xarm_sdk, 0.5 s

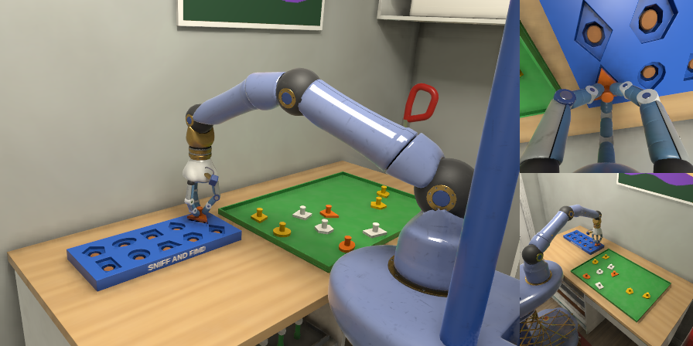R 669 96 57, 1 -1 -100, 69 72 0, 11, tips 0 -12 146, 12 7 146, -11 7 146. Base. Camera -253 763 553, 68 -66 -32, -68 -73 5
arm.set_servo_cartesian([669.3, 96.0, 56.5, -180.0, 0.5, 136.1])
arm.set_gripper_position(63)
arm.move_thumb(0.0, -12.3, 146.4)
arm.move_index(12.3, 7.2, 146.5)
arm.move_middle(-11.5, 6.8, 145.6)
base.move(0.0, 0.0, 0.0)

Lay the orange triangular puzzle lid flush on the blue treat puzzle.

arm.set_servo_cartesian([667.5, 94.9, 47.5, -179.9, 0.5, 135.5])
arm.set_gripper_position(0)
arm.move_thumb(0.0, -6.9, 143.3)
arm.move_index(5.2, 3.1, 143.1)
arm.move_middle(-4.7, 2.8, 141.8)
base.move(0.1, 0.2, 0.0)
